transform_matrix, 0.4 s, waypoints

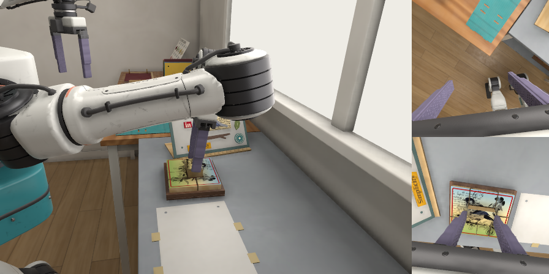R 435 -262 65, -9 10 -99, -72 -70 0, 63. L 428 227 244, 0 0 -100, 0 -100 0, 128. Base. Camera -113 -662 422, 77 51 -39, 56 -82 3
right matrix: 0.689 -0.719 -0.094 0.435 -0.712 -0.695 0.100 -0.262 -0.137 -0.002 -0.991 0.065; gripper: 0.063
left matrix: 1.000 0.000 0.000 0.428 0.000 -1.000 -0.001 0.227 0.000 0.001 -1.000 0.244; gripper: 0.128
base: 0.000 0.000 0.000

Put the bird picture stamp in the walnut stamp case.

right matrix: 0.694 -0.713 -0.100 0.435 -0.706 -0.701 0.101 -0.262 -0.142 0.001 -0.990 0.056; gripper: 0.053
left matrix: 1.000 0.000 0.000 0.427 0.000 -1.000 -0.001 0.227 0.000 0.001 -1.000 0.244
base: 0.000 0.000 0.001
